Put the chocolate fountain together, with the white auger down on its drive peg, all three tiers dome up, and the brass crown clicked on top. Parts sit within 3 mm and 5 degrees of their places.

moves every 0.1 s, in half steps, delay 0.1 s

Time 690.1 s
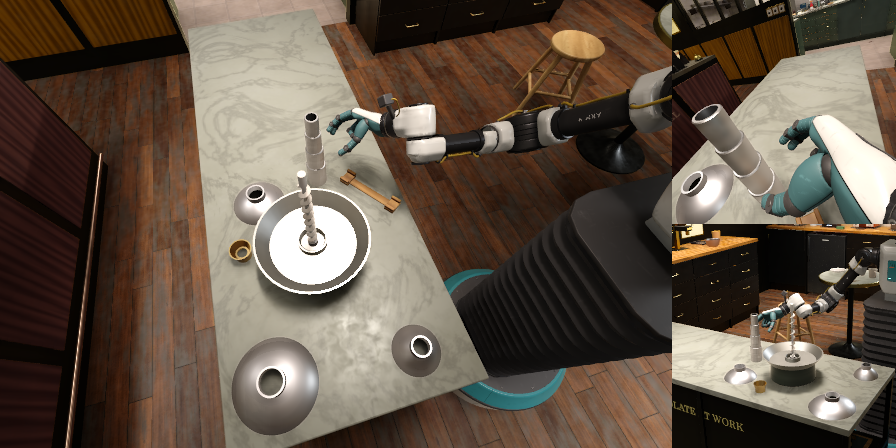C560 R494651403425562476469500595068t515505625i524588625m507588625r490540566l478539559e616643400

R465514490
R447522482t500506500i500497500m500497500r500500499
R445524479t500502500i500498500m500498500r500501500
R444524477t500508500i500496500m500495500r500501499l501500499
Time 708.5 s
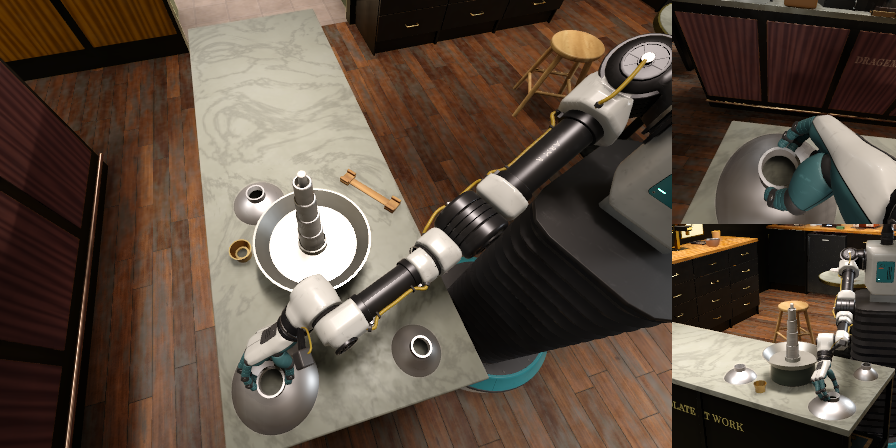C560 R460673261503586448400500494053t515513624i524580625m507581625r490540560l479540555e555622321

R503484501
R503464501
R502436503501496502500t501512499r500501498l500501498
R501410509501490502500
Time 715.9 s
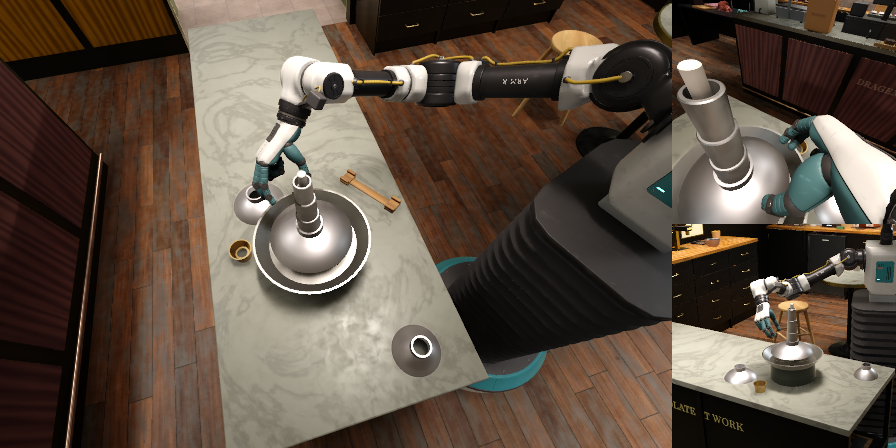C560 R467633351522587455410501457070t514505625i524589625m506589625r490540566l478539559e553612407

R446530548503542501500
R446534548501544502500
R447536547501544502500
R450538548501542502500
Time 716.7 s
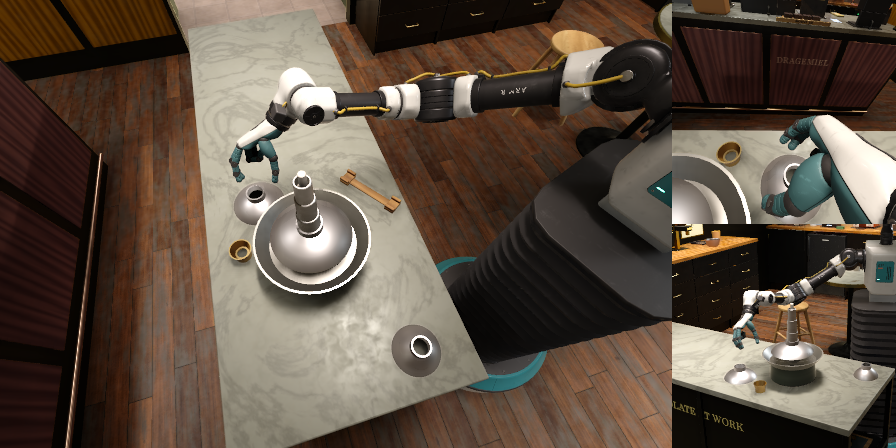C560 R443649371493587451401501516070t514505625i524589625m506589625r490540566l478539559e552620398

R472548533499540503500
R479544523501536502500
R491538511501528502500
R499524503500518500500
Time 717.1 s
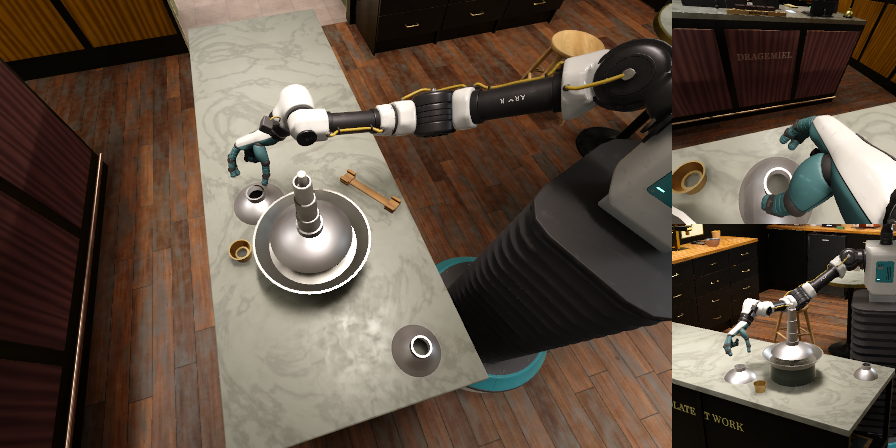C560 R437657378481586454408500538070t514505625i524589625m506589625r490540566l478539559e551624393

hold
R503500501
hold
R503496498
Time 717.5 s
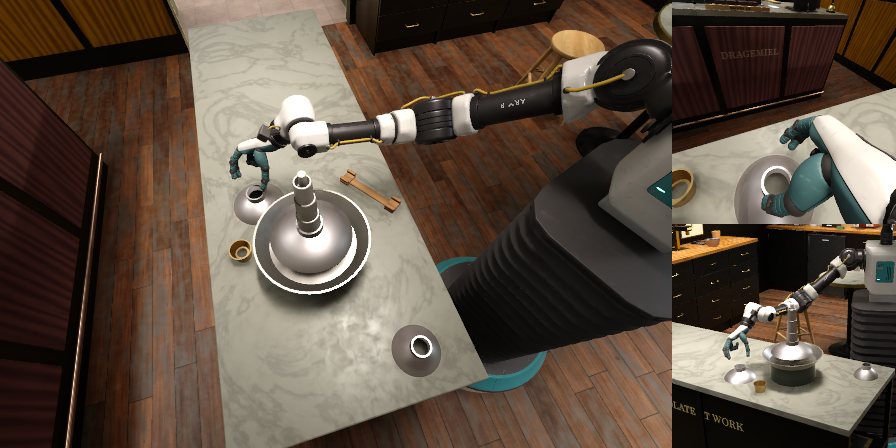C560 R437661378477586455411500545070t514505625i524589625m506589625r490540566l478539559e551626391

R505498497
R508512497
R509532499t501503500i500496500m500497500
R508546497
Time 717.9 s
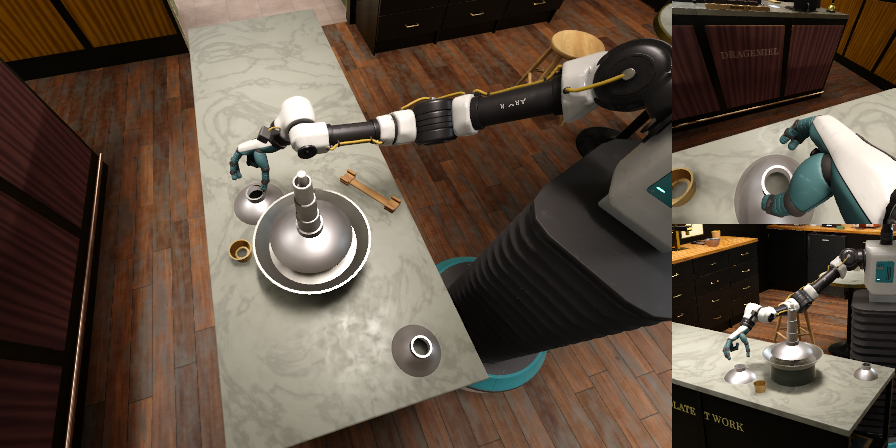C560 R437663378477587455411500545069t514505625i524589625m506589625r490540566l478539559e552627390

R505550497t500503500i500495500m500495500
R503540498t500503500i500495500m501495500
R504528499t500503500i500495500m501495500
R504512499t500503500i500495500m500495500
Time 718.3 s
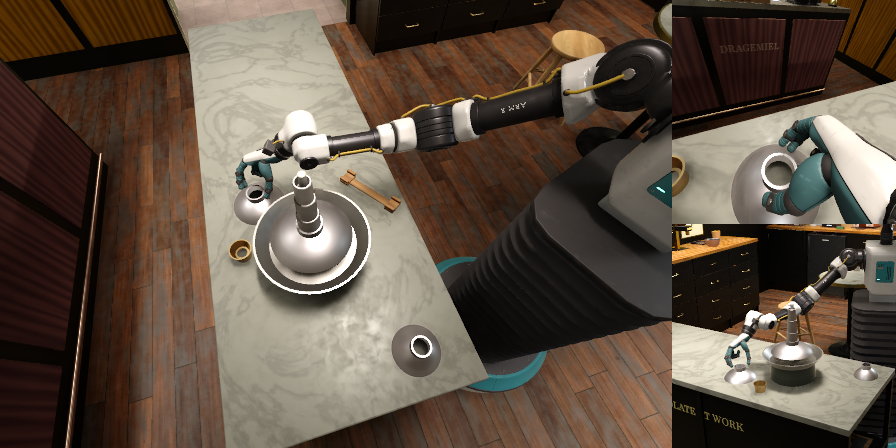C560 R437671377477586455411500545061t515508625i524584625m506584626r490540566l478539559e552628388

Rt500504500i500495500m500495500
R503496501t500504500i500495500m500495500
Rt500504500i500495500m500495500
Rt500504500i500495500m500494500
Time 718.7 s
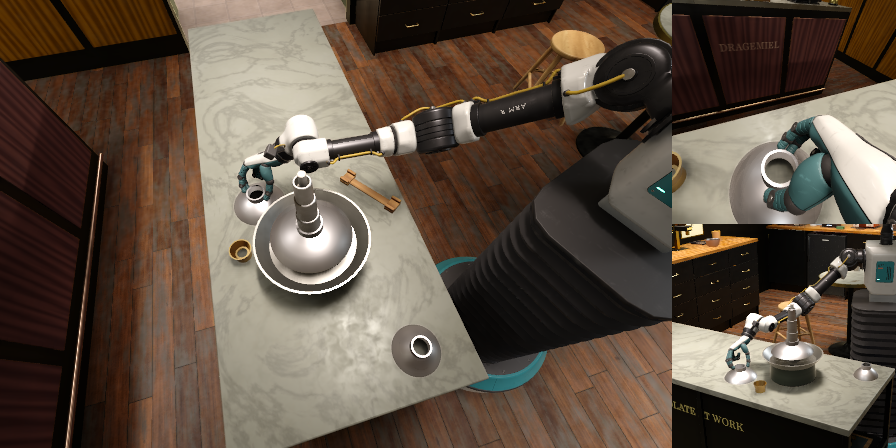C560 R437674378477587455411500545049t515513625i524577625m507577626r490540566l478539559e552629387

Rt500499500i500498500m500499500
Rt500505499m500498499
Rt500510499i500498500m500497499r500500498l501501498
Rt501513498i499496499m500495498r500500497
Rt501512499i499495499r500500497l501500497
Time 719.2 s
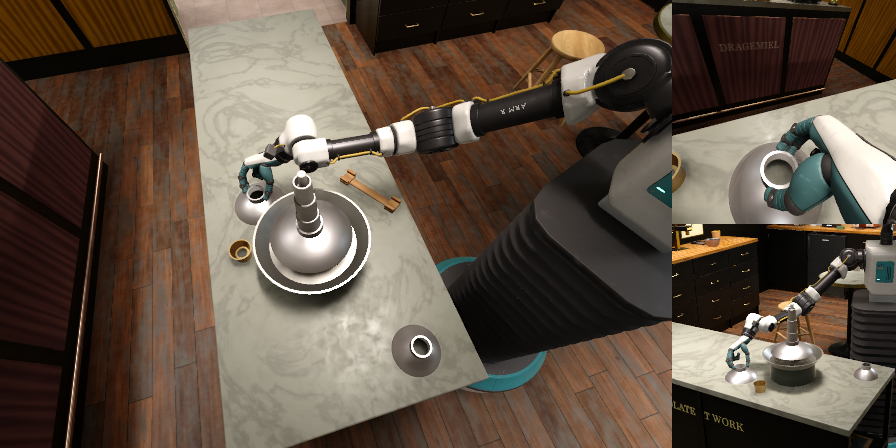C560 R437674378477587455411500545047t515513624i524575626m507575626r490540565l479539559e552629387

Rt501513499i499493499m500492498r500500497l500500497
Rr500500497
Rr500500497l500500498
R504484499r500500497l500501498
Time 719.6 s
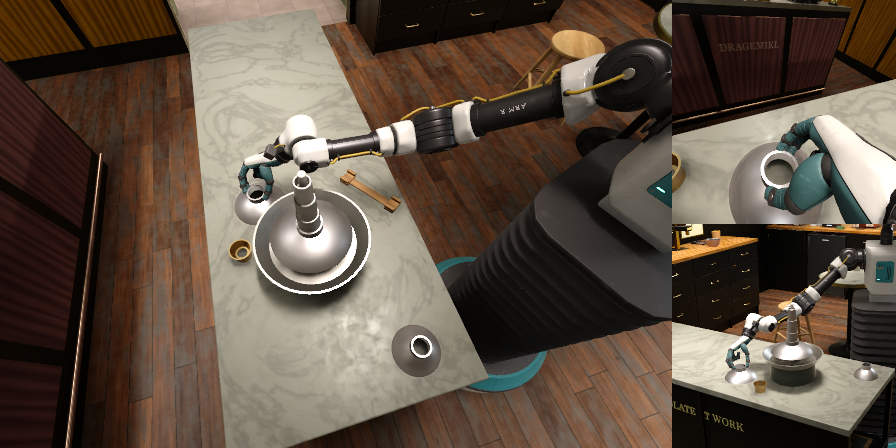C560 R437674378477587455411500545045t515514625i523574625m507575625r490540560l479540555e552629387

R504462499500498500500
R499432503501494502500i500494499r500501497l500501498
R494404509501486502500
R492386510501482502500
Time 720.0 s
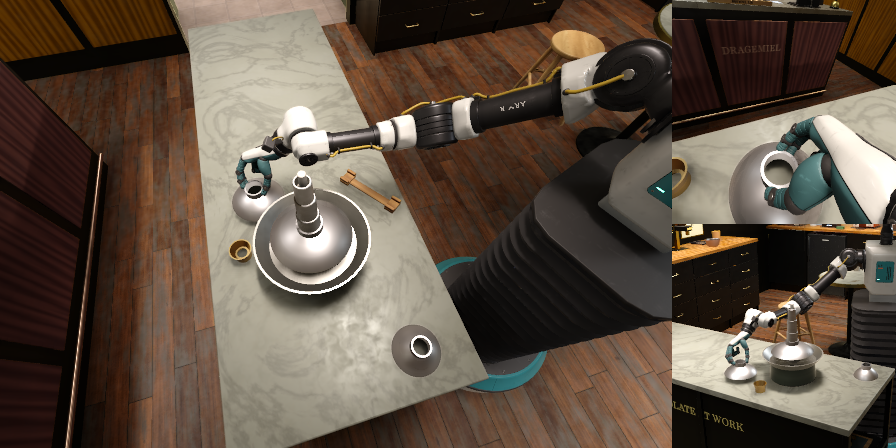C560 R437666378478587455410499543045t515514625i524574625m507575625r490541558l478541553e552627389

R494374509500480500500r499501499l500501499
R502372499500478500500
R509372489500476500500
R518374476500476500500m499494499r500502499
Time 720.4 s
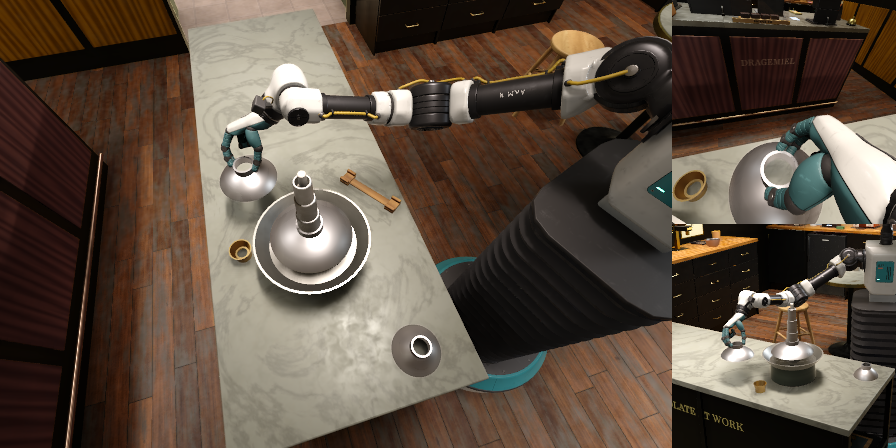C560 R436640378485587452404499528045t515514625i524574625m507575625r490542556l478542551e547616395

R523376470500476500500
R532380465499476498500
R538382463499476498500
R541384461500476500500
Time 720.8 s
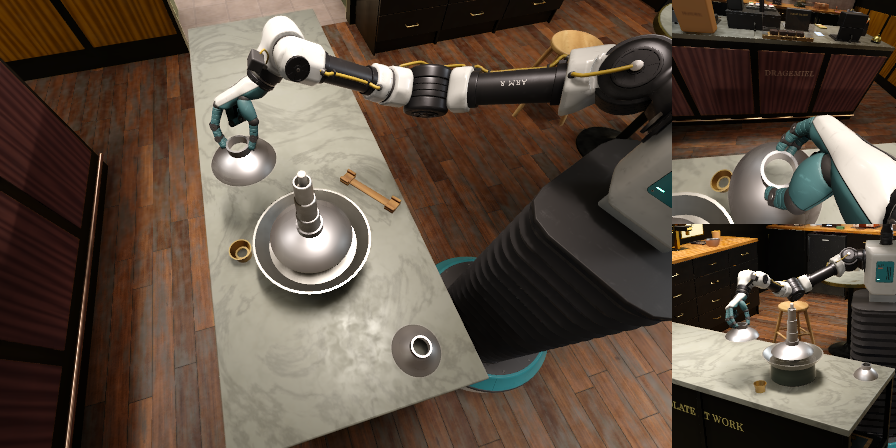C560 R441620373493587451401500514045t515514625i524574625m506575626r490543556l478542551e545610397

R544386458500476500500
R549388455498474501500
R555392453498474501500
R559398451500474500500
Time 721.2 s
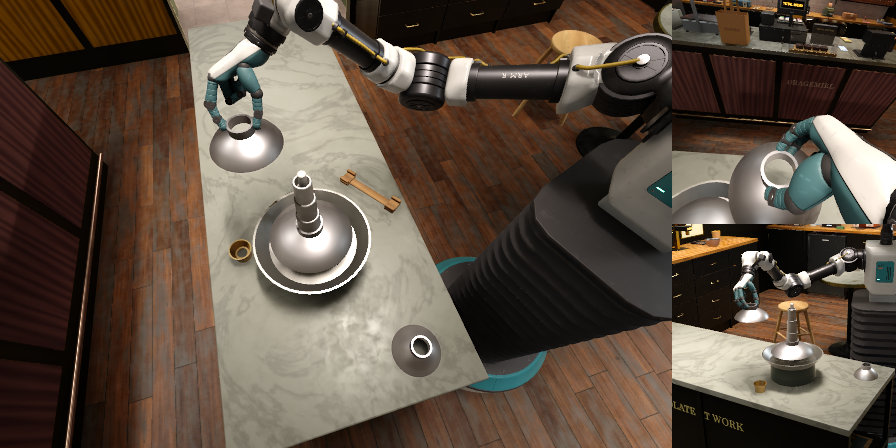C560 R451596364501587450400499496045t515514625i524574625m506575626r490543556l478542551e541602395

R563402446500474500500
R567410438500470500500
R573422430500468500500
R577442420499466498500
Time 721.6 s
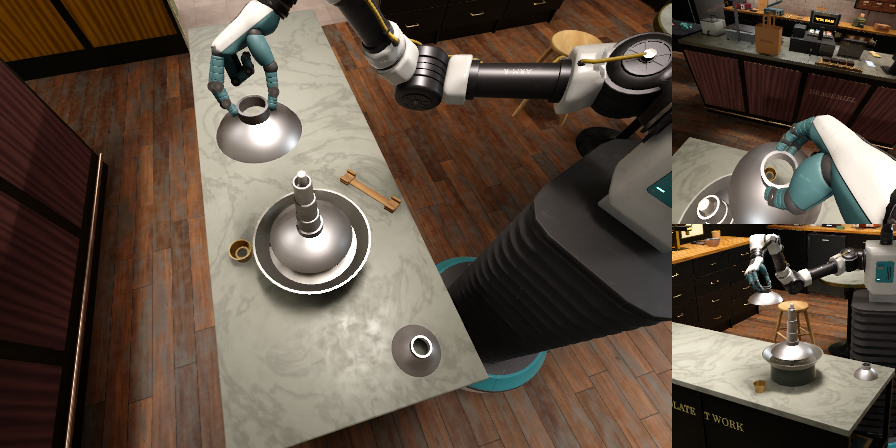C560 R463579352511587452403499477045t515514625i524574625m506575626r490543556l478542551e537597389

R579462414499464498500
R573490418500460500500
R558520432500460500500
R538542456499466498500
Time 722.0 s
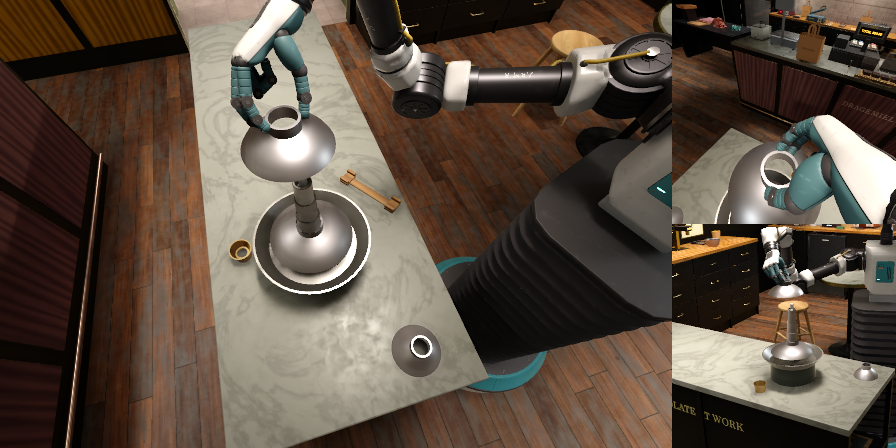C560 R477577337522587456412499453045t515514625i524574625m506575626r490543556l478542551e536598384

R517550479499480498500
R505538497
R501520502
hold
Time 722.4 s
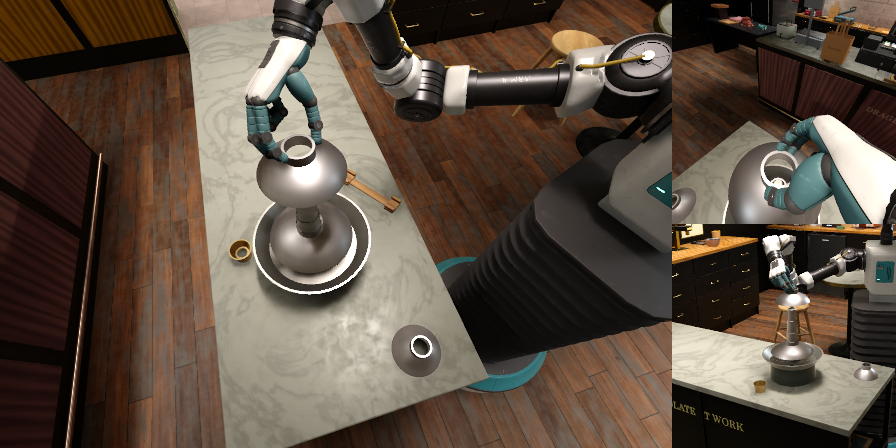C560 R479585335527587458416500445045t515514625i524574625m506575626r490543556l478542551e538602387

hold
R503496498
hold
hold
R500510500503500501500
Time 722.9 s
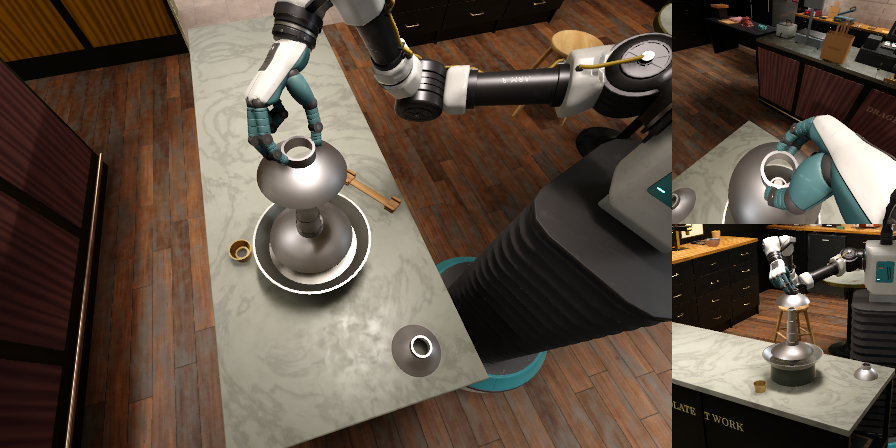C560 R479585334527587458416500445045t515514625i524574625m506575626r490543556l478542551e538602387

R500528500
R500546500
R503554501501500502500
R503566501
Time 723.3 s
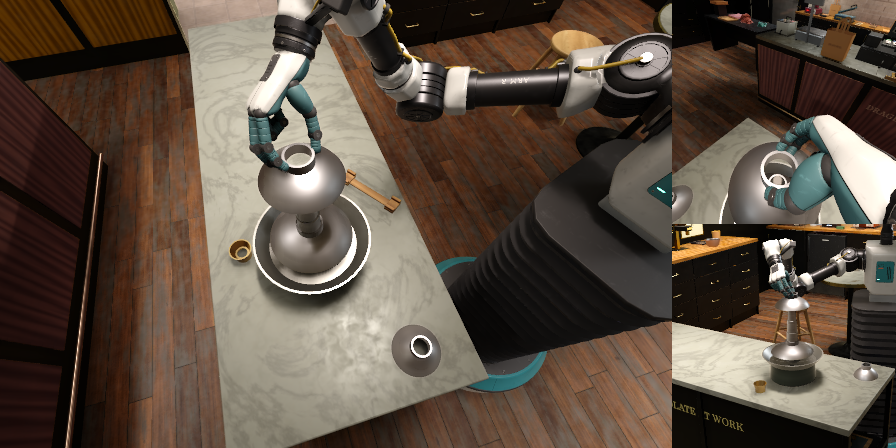C560 R478592335527587459416500445045t515514625i524574625m506575626r490543556l478542551e540606391

R504574499
R502576499
R503570498
R502556499
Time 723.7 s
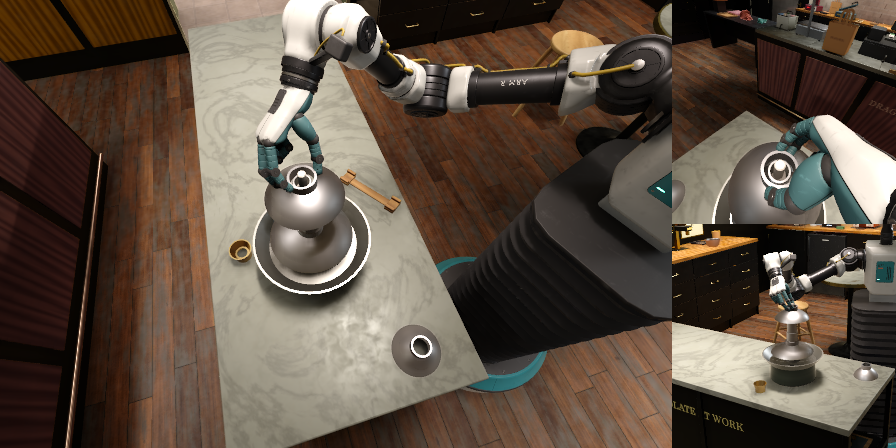C560 R478605335526587459416500445045t515514625i524574625m506575626r490543556l478542551e545610397

R503544501
R503540501
R504544499
R504550499
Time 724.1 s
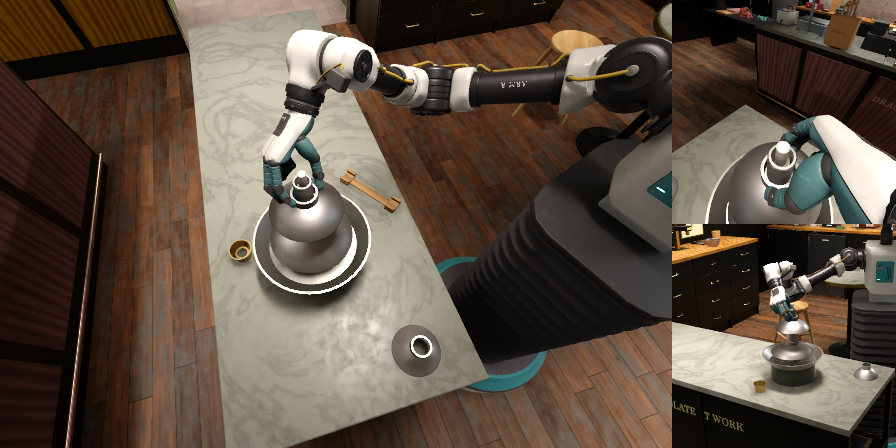C560 R478615335526587459416500445045t515514625i524574625m506575626r490543556l478542551e548613401

R504550499
R502540499
R502526499
R503512498
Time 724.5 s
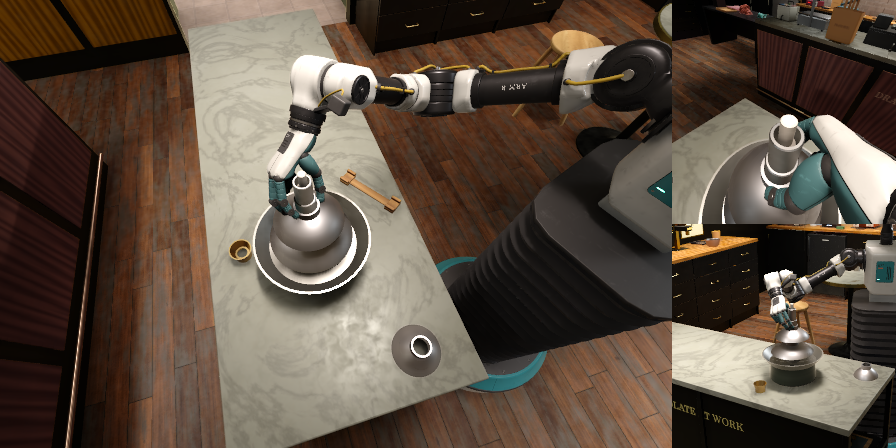C560 R478625335526587459416500445045t515514625i524574625m506575626r490543556l478542551e551616403

R504502499
hold
hold
hold
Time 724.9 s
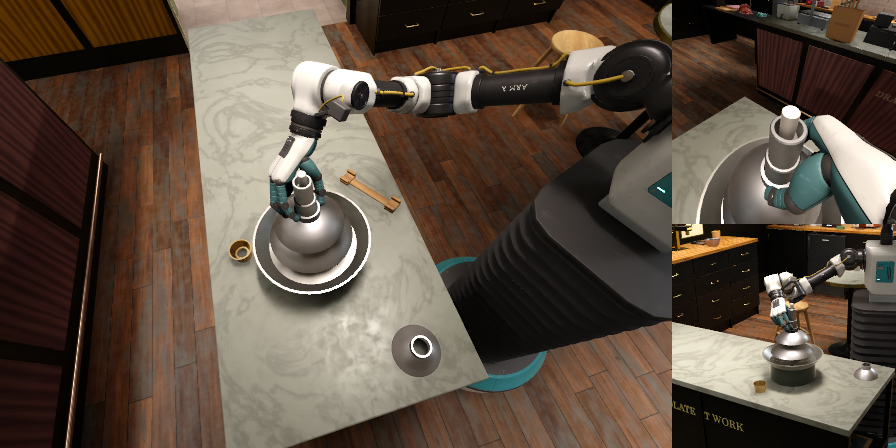C560 R478627335526587459416500445047t515513625i524575626m506576626r490543556l478542551e552617403

Rt500507499i499497499m500497499
Rt500501500i500500501m500499500
Rt500498500i500502500m500502500
Rt500496500i500504500m500504500
Rt500493500i500509500m500509500r500499502l500499501
Rt500495500i500508500r500496504l500500503
Rt500499500m500504500r500499505l500499504
Rt500502500r500499503
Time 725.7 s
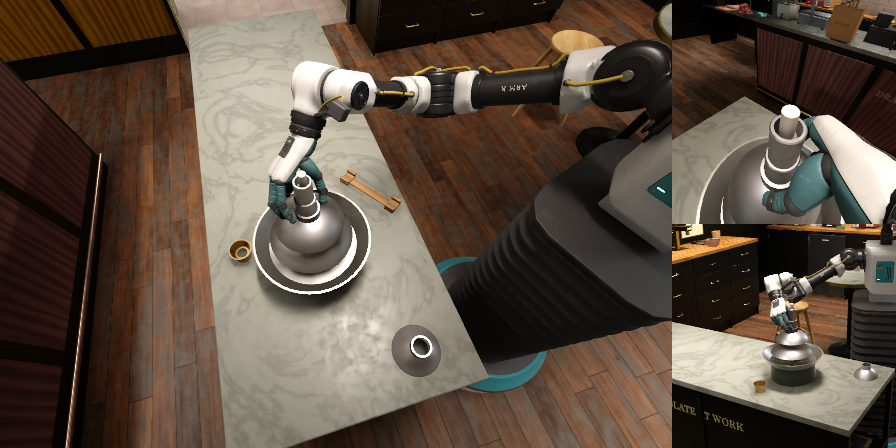C560 R478627335526587459416500445062t515507625i524584626m506584626r490541559l478541553e552617403

R498490508t500499500i500502500m500502500r500501504l501498504
R488478525t500499500
R476464547r500501503l501499503
R467452563r500500502
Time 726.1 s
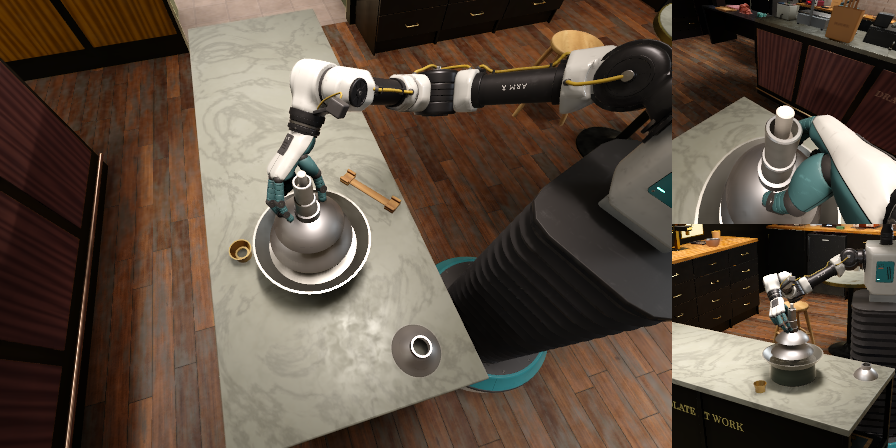C560 R477626337526587459416500445063t515507625i524586626m506586626r490541563l478539557e552615404

R452452554503498501500
R433462523506498501500r500499501l500500501
R424478476507498503500r500499501
R429494430507498503500
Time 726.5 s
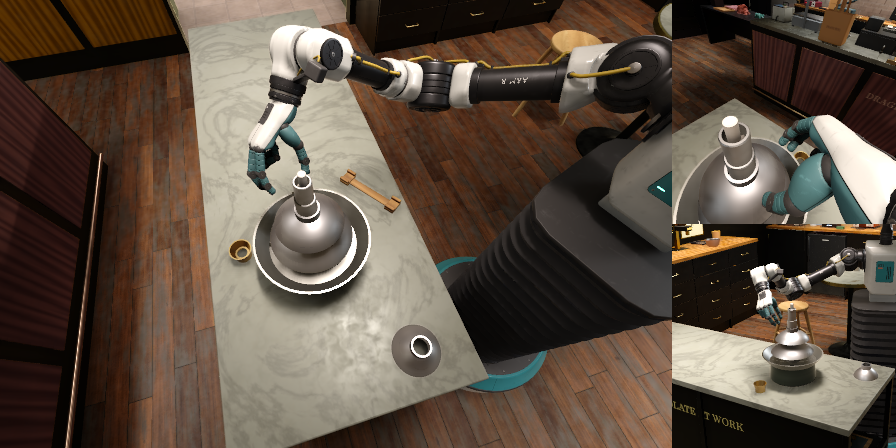C560 R466618346526588461417500445064t515507625i524586626m506586626r490541565l479539559e542610390

R443506396508498502500
R465512379510498501500
R485514373510498501500
R502516374510498501500
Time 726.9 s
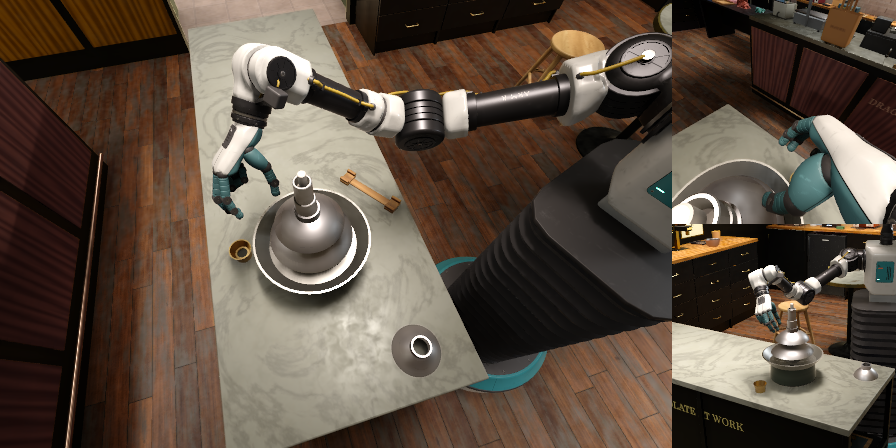C560 R455619327527590466417503444064t515507625i524586626m506586626r490540566l478539560e535606363

R515518375509498499500
R525522375507496500500
R532524378506496498500
R538530384506498498500
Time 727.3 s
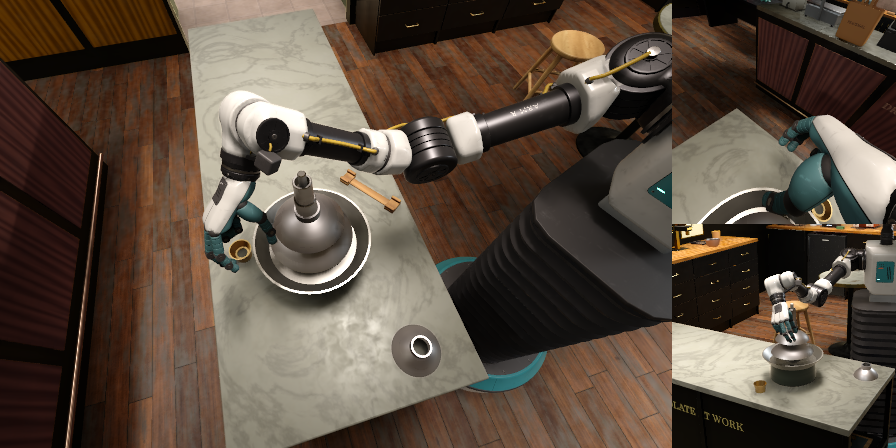C560 R457624303528591471419507442064t515507625i524586626m506586626r490540566l478539560e537607345

R541532389504498499500
R544538394
R542536407502498499500
R534530429
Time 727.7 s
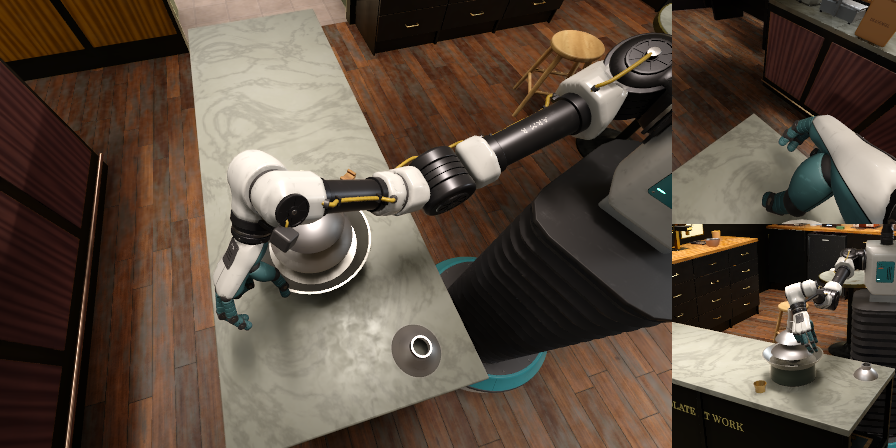C560 R464630284529592474420509441064t515507625i524586626m506586626r490540566l478539560e541609334

R525520455
R514508478
hold
R503496501
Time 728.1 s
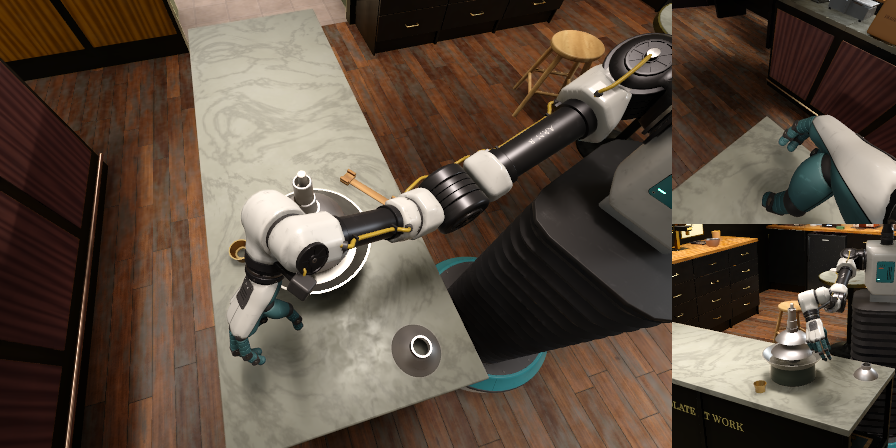C560 R469635274530592474420510441064t515507625i524586626m506586626r490540566l478539560e545612328

hold
hold
B499499502
B496496505
B493491509
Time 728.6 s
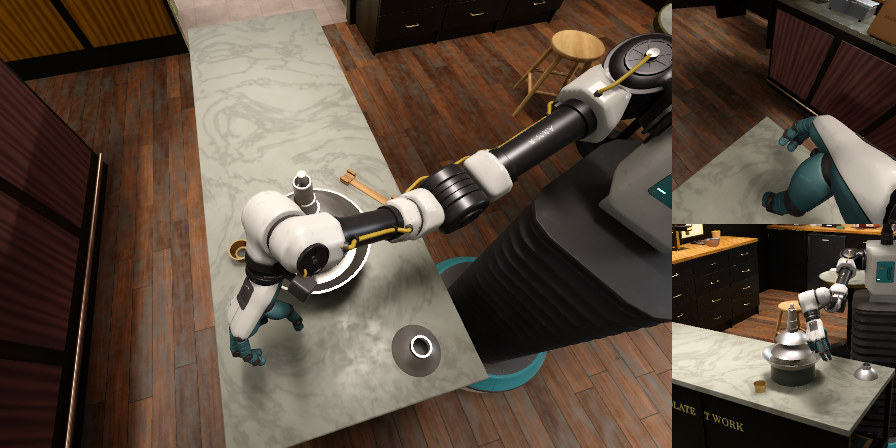C560 R469635274530592474420510441064t515507625i524586626m506586626r490540566l478539560e545612328

B490487514
B487483519
B484480523
B481477527
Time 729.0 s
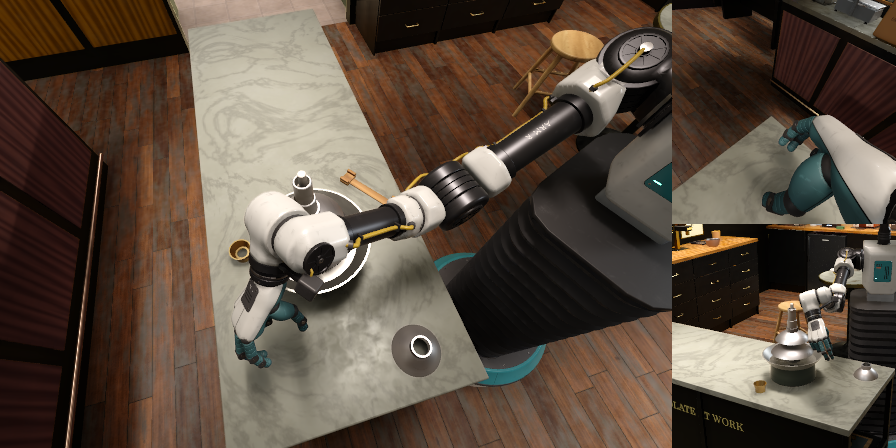C560 R471635273531592475422510438064t515507625i524586626m506586626r490540566l478539560e545612331

B479474530
B477471533
B474467536
B472465539
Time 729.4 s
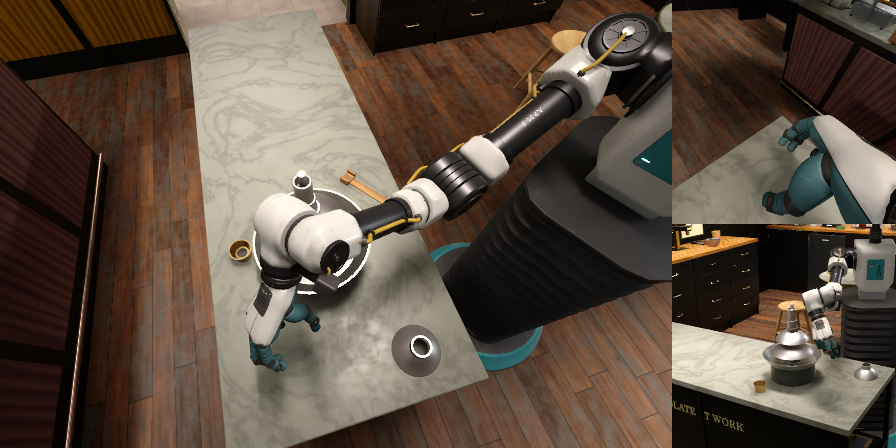C560 R478635272533592478428510431064t515507625i524586626m506586626r490540566l478539560e546612336

B471463541
B470461544
B470460545
B469458546
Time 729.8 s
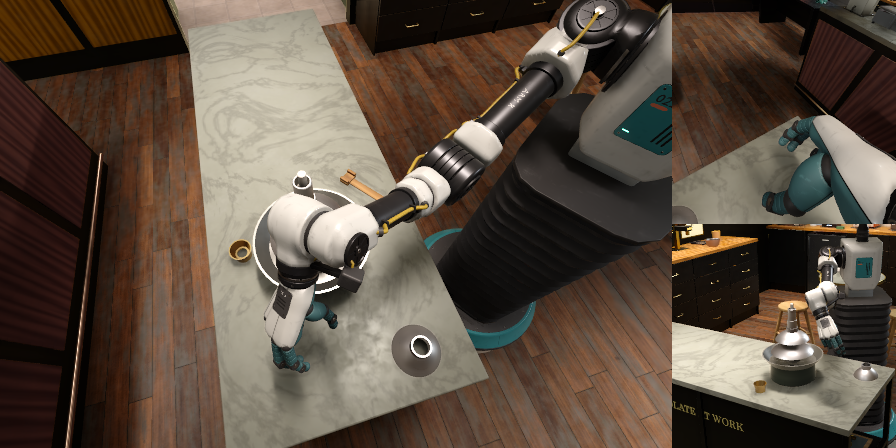C560 R487635273536592483438510422064t515507625i524586626m506586626r490540566l478539560e546612346

B468458546
B468458547
B468459547
B469459546
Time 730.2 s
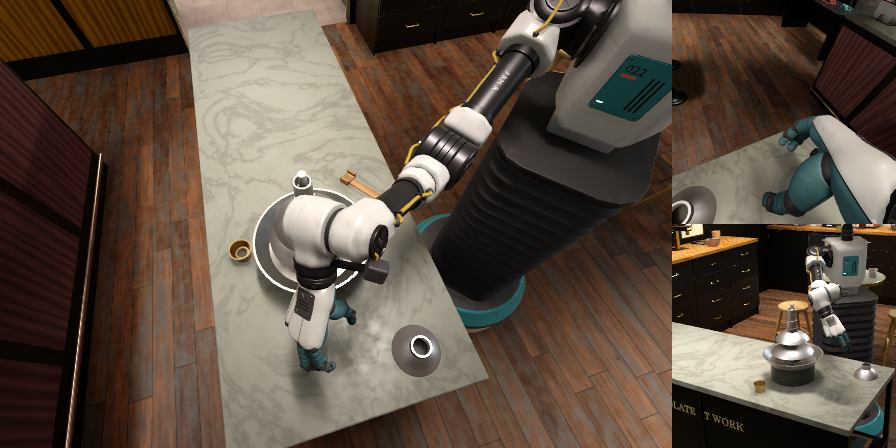C560 R496635274538592488449510415064t515507625i524586626m506586626r490540566l478539560e545612353

B469460545
B470462543
B471463542
B473465539
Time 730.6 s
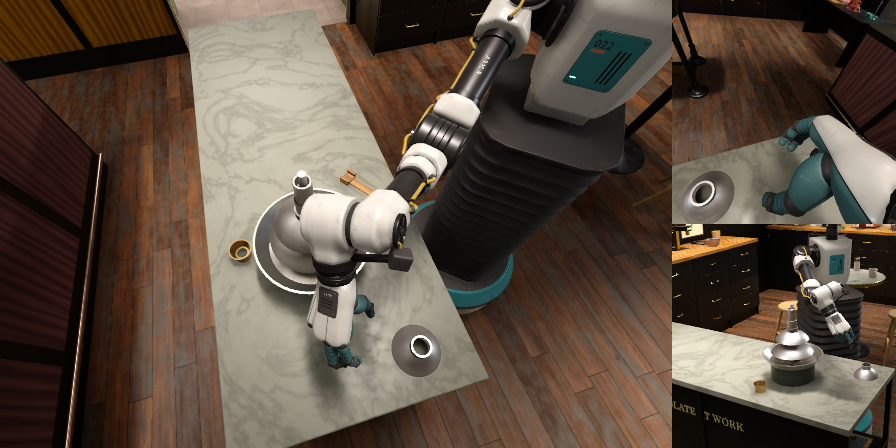C560 R506635276539592494462510408064t515507625i524586626m506586626r490540566l478539560e543611363

B475468536
B477470534
B479473530
B481476527
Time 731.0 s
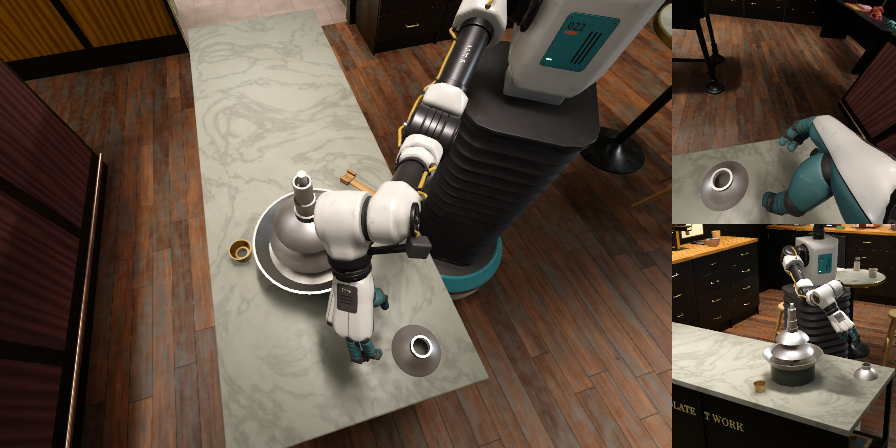C560 R512635279540592497471510405064t515507625i524586626m506586626r490540566l478539560e541611368

B484480523
B487484518
B490488514
B493492510
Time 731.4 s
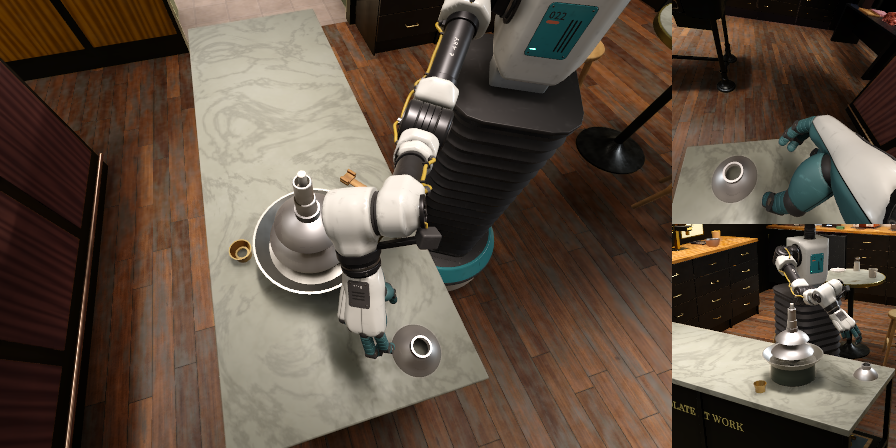C560 R516635281540592500478510403064t515507625i524586626m506586626r490540566l478539560e539611372

B496495506
hold
hold
hold
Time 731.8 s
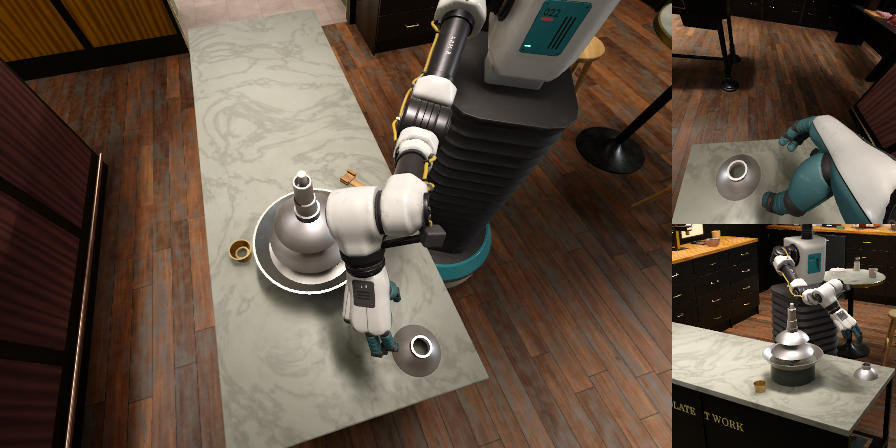C560 R518635282540592501480510403064t515507625i524586626m506586626r490540566l478539560e539611373

hold
hold
R516512499497500499500
R533532492495500496500
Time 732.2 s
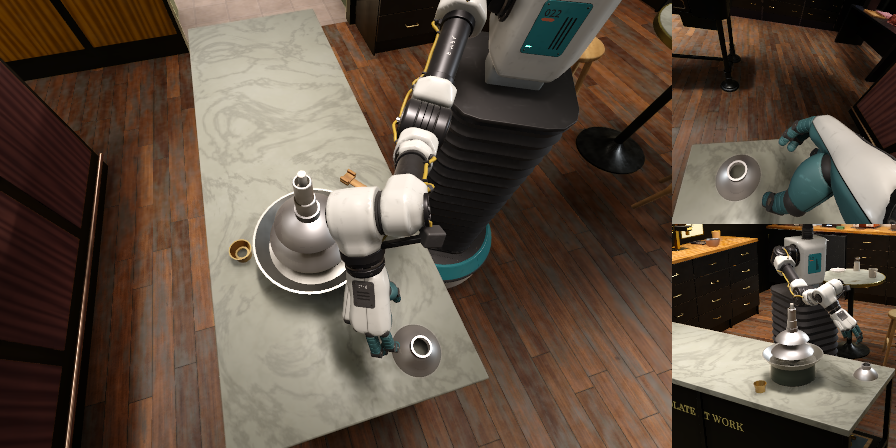C560 R518635282540592501480510403064t515507625i524586626m506586626r490540566l478539560e539612373

R558558486493498493500
R571572484490498492500
R577582485489498491500
R570582487487500492500
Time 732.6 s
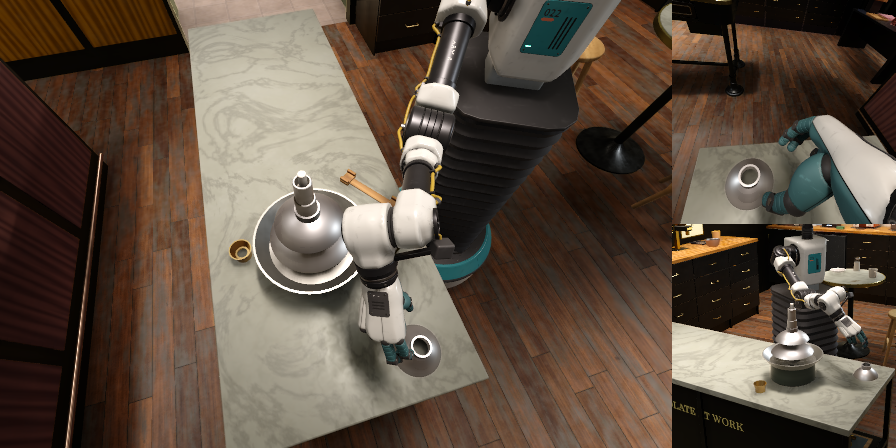C560 R527645279543590497481506402064t515507625i524586626m506586626r490540566l478539560e543618375

R550568493488502493500
R531552499492502496500
R513526501
hold
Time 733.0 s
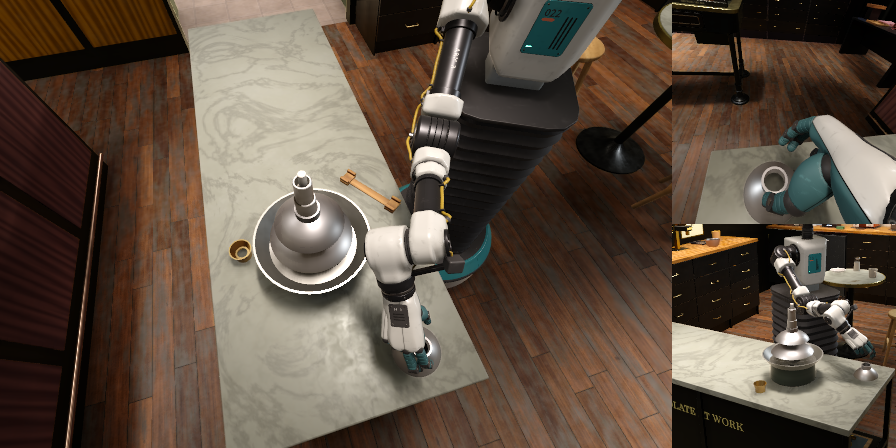C560 R537660277548587491480500402064t515507625i524586626m506586626r490540566l478539560e549627379

hold
hold
R503514501
R503532501t500504500i500496500m500496500
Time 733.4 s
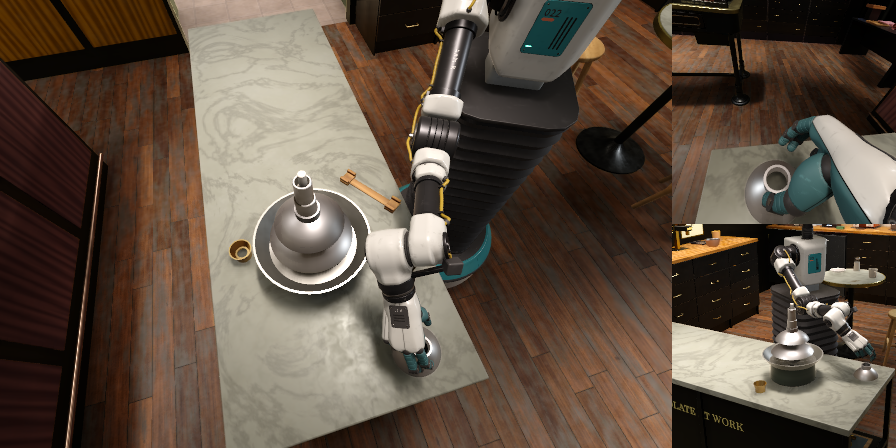C560 R537661277548587490480500402064t515507625i524586626m506586626r490540566l478539560e549627379

R503548501
R503548501498500501500t500504500i500496500m500495500
R501540502t500504500i500495500m500495500
R501526502t500504500m500494500
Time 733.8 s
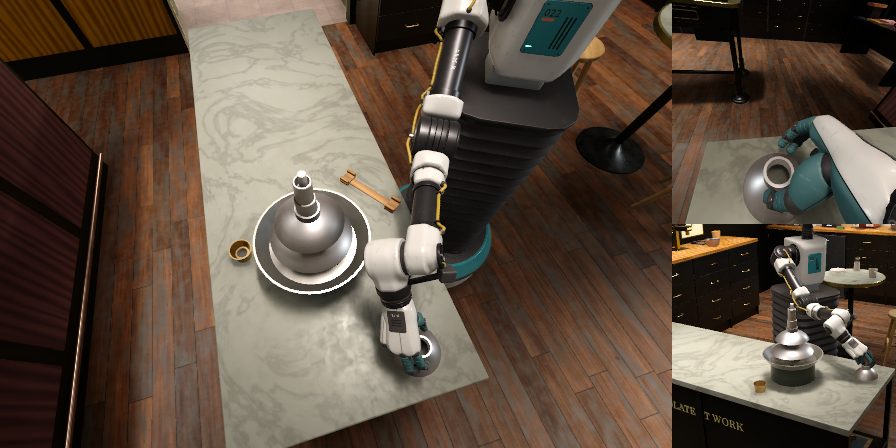C560 R538671276547587490481500402055t515511625i524582626m506581626r490540566l478539560e549627379

R501512502t500504500i500495500m500494500
Rt500504500i500494500m500494500
Rt500504500i500494500m500494500
Rt500504500i500494500m500494500
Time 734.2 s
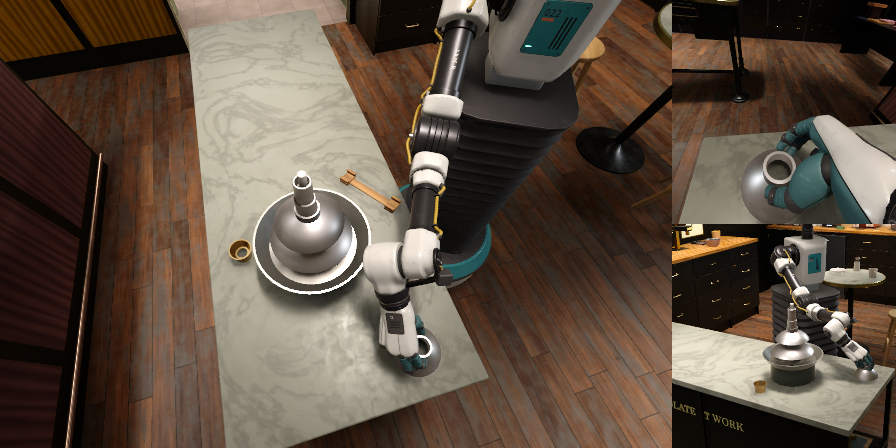C560 R537674276547588490480499402042t515516625i524574626m506573626r490540566l478539560e549627379

Rt499500500i500494500m500499500
Ri500496499m500500499
Rt500506499i499498499m500496498
Rt501512498i499497499m500494498r500500498l501500498
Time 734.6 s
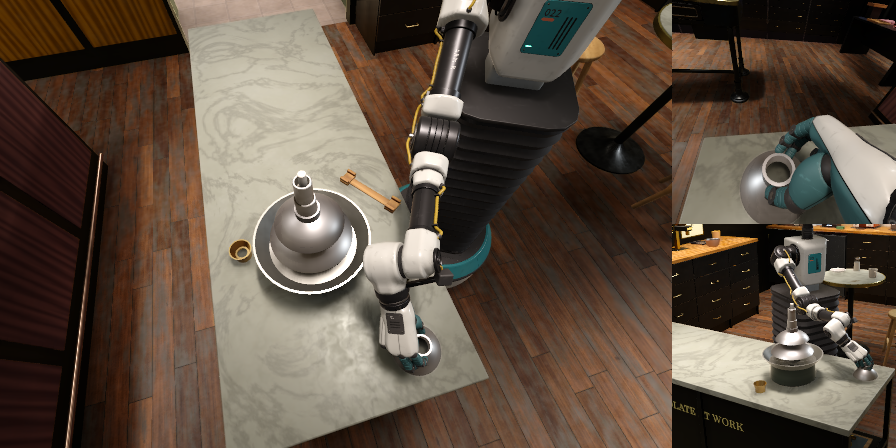C560 R537674276547588490480499402041t515515625i524570626m506572625r490540566l478539560e549627379

Rt501509499i500498500m500496500r500500497
Rt501509499i500496499m500495499r500500497l501500497
Rr500500497
Rr500500497l501500497
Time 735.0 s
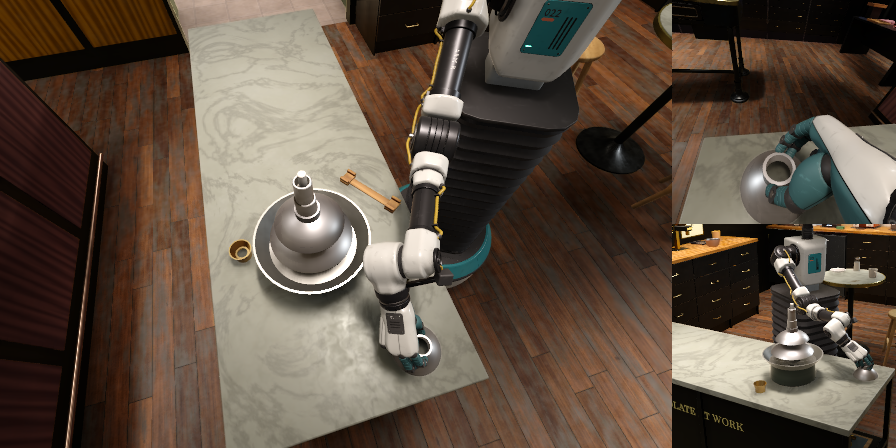C560 R537674276547588490480499402039t515517624i524571625m506571626r490540563l479539557e549627379

Rr500500497
R502486503
R504466502r500501497l500500498
R498438504
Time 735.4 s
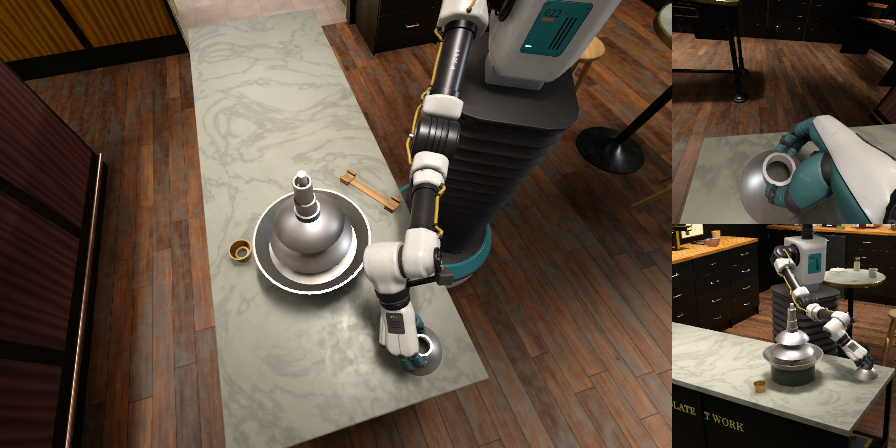C560 R537672277547588490480499402039t515517624i524571625m506571625r490540559l479539554e550628379

R491414508498500501500
R479400516498502501500r499501499l500501499
R468396524t501510498m500494498r499501499
R457392529500502500500t501512498i499495499l500501499
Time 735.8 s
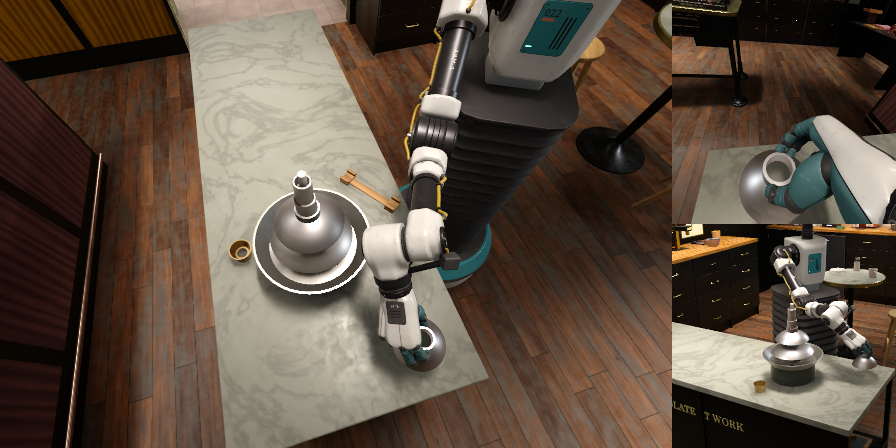C560 R535657278547588489480499402039t515517624i524571625m506571625r490541557l479540552e548628380

R452392532500504500500t501513498m500493498r500501499l500501499
R452396537500504500500
R452398539500504500500r500501499l500501499
R449396543500504500500
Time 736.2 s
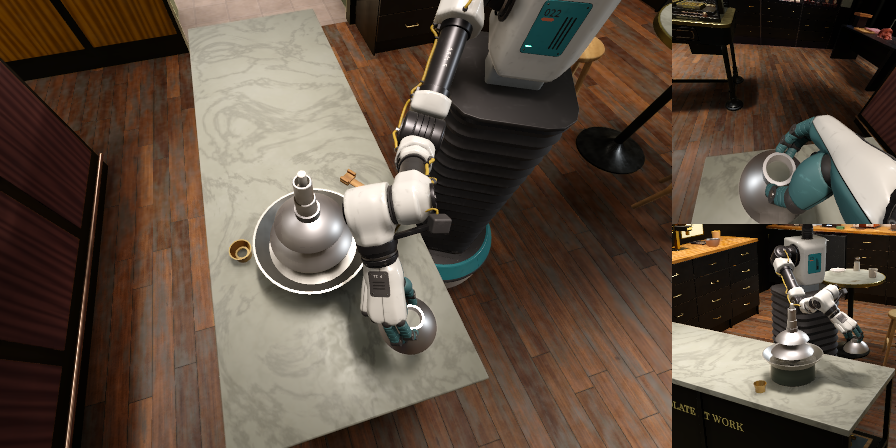C560 R524634285546588487477498403039t515517624i524571625m506571625r490542556l478541551e539625381

R449398543500504500500
R451400545500504500500
R452400547500504500500
R453402548500506500500
